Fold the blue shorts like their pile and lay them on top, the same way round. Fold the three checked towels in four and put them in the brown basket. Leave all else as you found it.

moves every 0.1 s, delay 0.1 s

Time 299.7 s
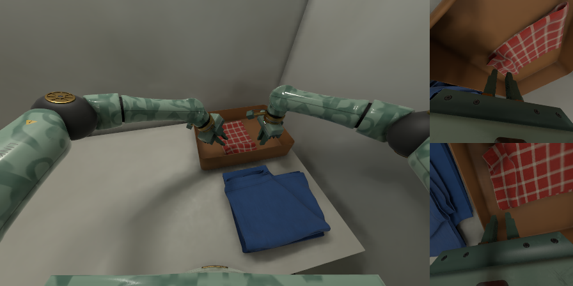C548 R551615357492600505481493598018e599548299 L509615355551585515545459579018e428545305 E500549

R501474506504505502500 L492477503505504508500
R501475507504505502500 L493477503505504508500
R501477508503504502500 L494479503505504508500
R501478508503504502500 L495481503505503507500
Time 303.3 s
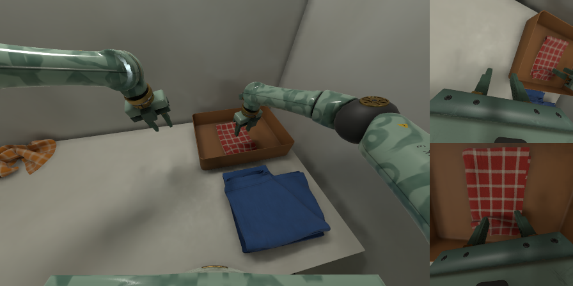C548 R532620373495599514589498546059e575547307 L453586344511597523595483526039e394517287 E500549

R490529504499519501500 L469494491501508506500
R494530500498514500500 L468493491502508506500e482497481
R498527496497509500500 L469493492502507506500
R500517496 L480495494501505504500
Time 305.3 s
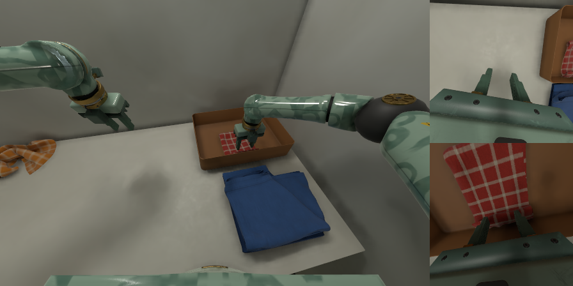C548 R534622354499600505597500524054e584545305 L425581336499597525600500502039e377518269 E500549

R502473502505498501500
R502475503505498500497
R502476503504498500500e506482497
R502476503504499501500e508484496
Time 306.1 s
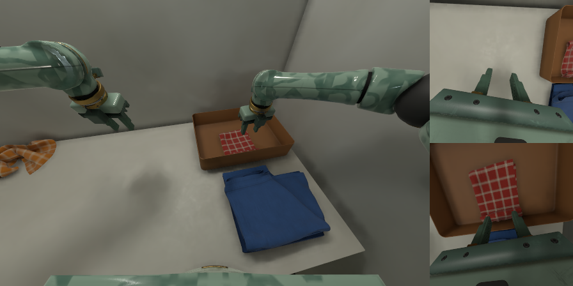C548 R535601357496598518596499527044e592532303 L425581336499597525600500502039e377518269 E500549

R502480505503498500500
R502480505503498501496
R502481505503499501500
R502482505504499500500
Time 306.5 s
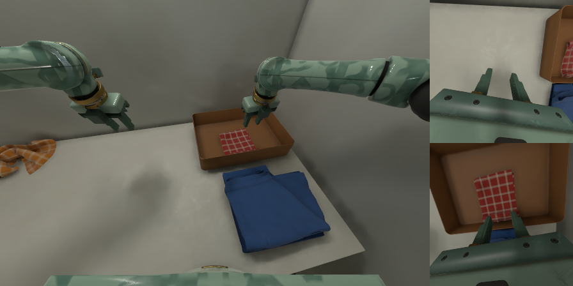C548 R536592359495597522595498530040e594528301 L425581336499597525600500502039e377518269 E500549

R501489503
hold
R500499500
hold
R499501500500500500504
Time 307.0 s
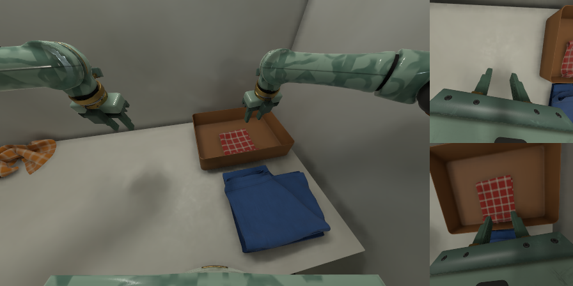C548 R537589361495597525595497530040e594526301 L425581336499597525600500502039e377518269 E500549

R497507504500501500500
R494514508499501501505
R493519510499502501500
R492521511500502500506
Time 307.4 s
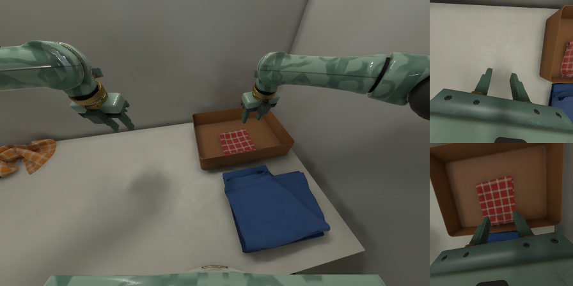C548 R535592363494597524596498530049e592528302 L425581336499597526600500502039e377518269 E500549

R492525512500502500500
R492527512499502501507
R492529512499503501500
R492532512500503501507
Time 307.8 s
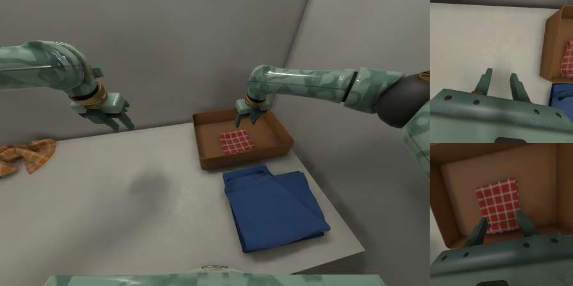C548 R532602368495597523596499526062e585535305 L425581336499597526600500502039e378518269 E500549

R493533510500503500500
R494533508499502500500
R495532507e482518502
R496530506
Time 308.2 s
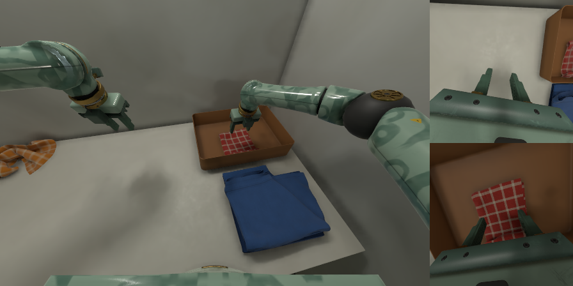C548 R529616372495598522597500523069e577545307 L425581336499597526600500502039e378518269 E500549

R497528505
R498525503501501501500
R499522502
R498519502
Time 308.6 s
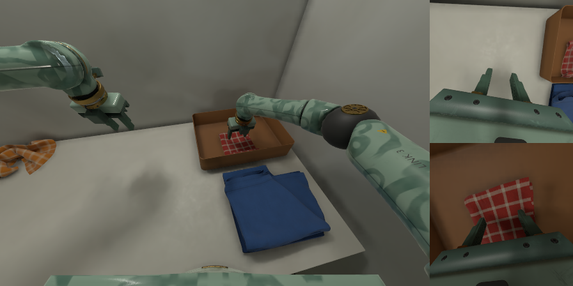C548 R527629374495598521598500522069e571552307 L425581336499597526600500502039e378518269 E500549

R499512501
hold
hold
hold
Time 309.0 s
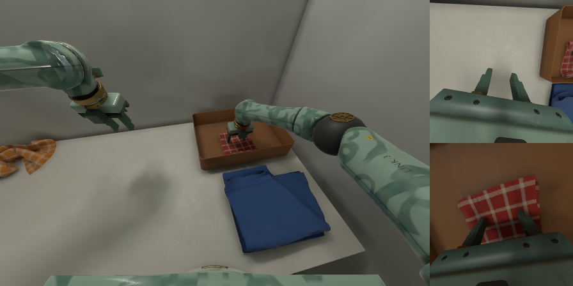C548 R527634375494597522598501522069e568556306 L425581336499597525600500502039e378518269 E500549

hold
R500500500
R500501500
hold
R500501500
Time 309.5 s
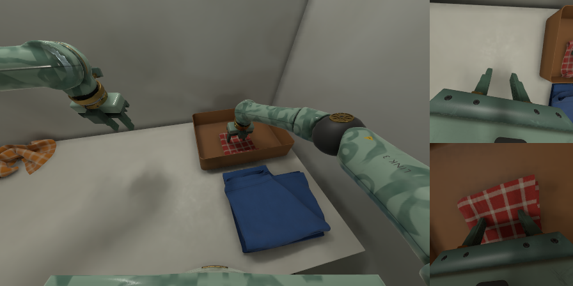C548 R527635375494597522598501522069e568557306 L425581336499597525600500502039e377518269 E500549

R500501500
R500501500
R500501500
hold
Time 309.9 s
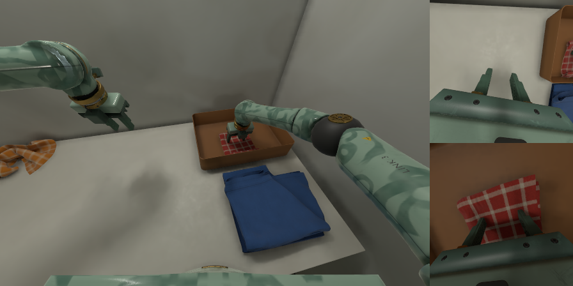C548 R527635375494597522598501522069e567557306 L425581336499597526600500502039e377518269 E500549

R500501499
R500501500
R500501503502500500500
R499501506504500501500
R499500509505499501500
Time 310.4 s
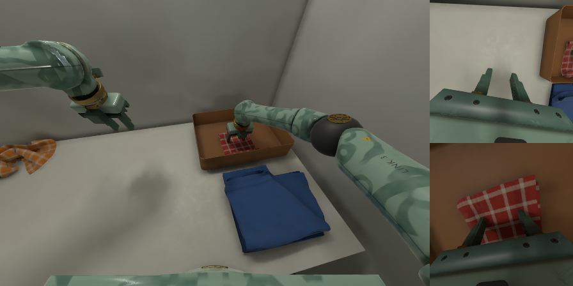C548 R527635376495597524598500522069e567557307 L425581336499597526600500502039e377518269 E500549

R499500511506499501500
R498499512507500502500
R497498512508500502500
R497498513509500502500
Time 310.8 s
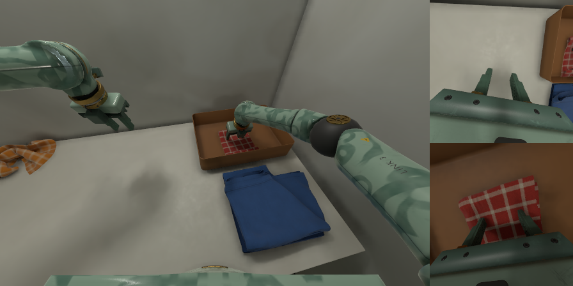C548 R526635381493594532597500522069e567558306 L425581336499597525600500502039e378518269 E500549

R497497513509500502500
R497497513508500502500
R498498513508500502500
R497499512507500502500
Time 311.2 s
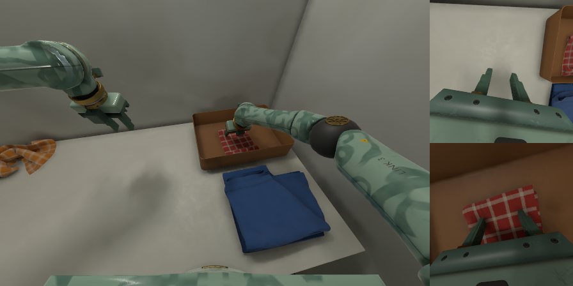C548 R525634387490590543597500522069e567558306 L425581336499597526600500502039e377518269 E500549

R497500511507500501500
R497500510506500501500
R498500508505500501500
R499500505503500501500
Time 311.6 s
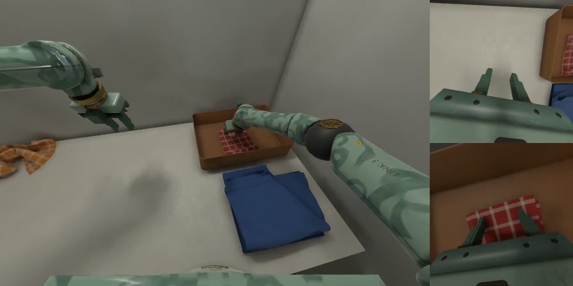C548 R523634391488585551597500522069e565560306 L425581336499597526600500502039e378518269 E500549

hold
hold
hold
hold
R501492497498500499500
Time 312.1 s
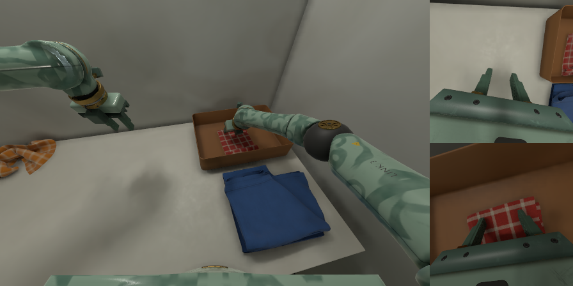C548 R523634392488584553597500522069e564561306 L425581336499597526600500502039e377518269 E500549

R502484494496500499500
R503479490494500499500
R503478487491500498500
R504478485487500497500
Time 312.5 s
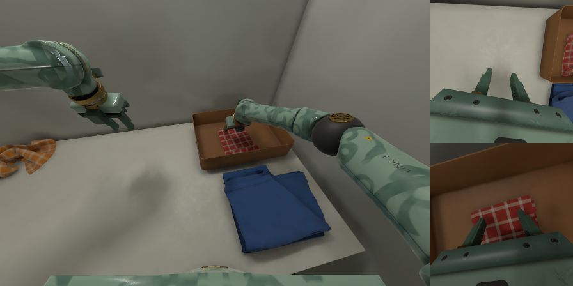C548 R524628389489588547597500522069e568557306 L425581336499597525600500502039e377518269 E500549

R504479482484500496500
R504481480483500496500
R504484480484500497500
R503486481486500497500
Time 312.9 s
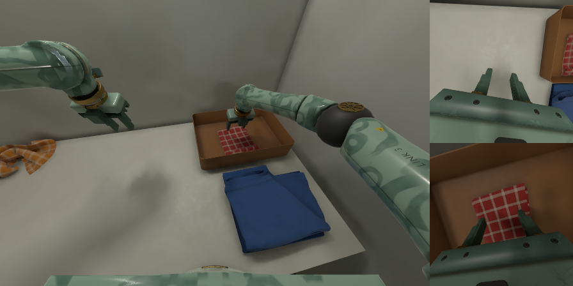C548 R526619382494596527597499522069e568551308 L425581336499597525600500502039e378518269 E500549

R503490484489500498500
R502494490493500499500
hold
hold
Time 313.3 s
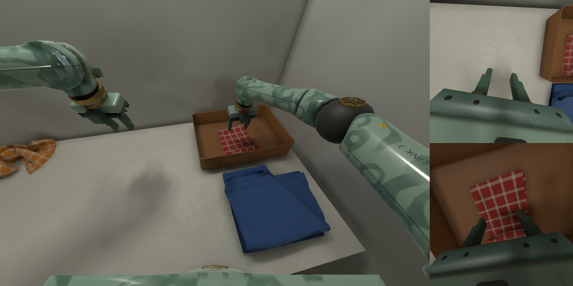C548 R527616376497599514597500523069e566548308 L425581336499597525600500502039e377518269 E500549

hold
R501508495499500499500
R503517490
R504522488499500500500
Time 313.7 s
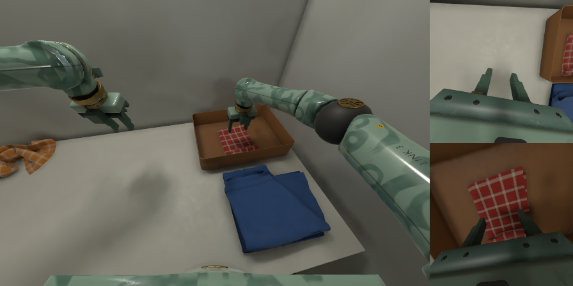C548 R527618375498599513597500523069e566549308 L425581336499597526600500502039e378518269 E500549

R504522489499500500500
R503521489499500500500e505506499
R502520489498500500500
R503520489
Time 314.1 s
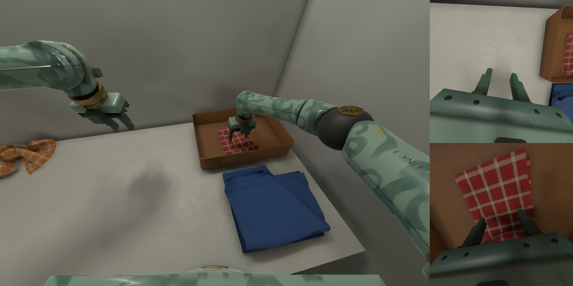C548 R529628371498599512597500523069e569553307 L425581336499597525600500502039e377518269 E500549

R503520489
R503512493
R501504497499500500500
hold
